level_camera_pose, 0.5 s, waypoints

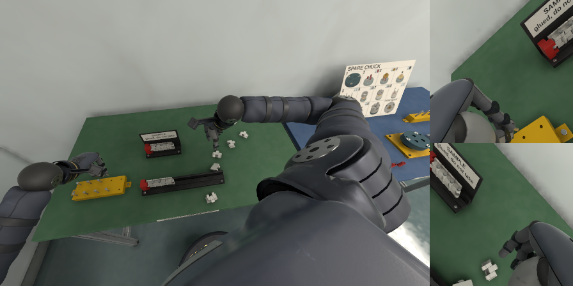R -11 496 367, 3 98 -21, -42 20 89, 28, tips 15 17 125, 15 76 126, 6 44 74, -10 40 66, -21 39 59. L -422 544 265, -5 100 1, 16 2 -99, 0, tips 16 -38 124, 23 -46 124, 7 -53 126, -10 -41 59, -21 -41 53. Base. Head -39 54. Camera 650, 0 81 59, 100 0 0
R497624342503598479458520589028t500500500i500500500m500500500r500500500l500500500 L394636316495600501516502401000t500500500i500500500m500500500r500500500l500500500 B500500500 E500500

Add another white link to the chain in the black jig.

R507639347458591494499506600029 L430634315493600500516501401000t499494498i501498501m499506497 E501500
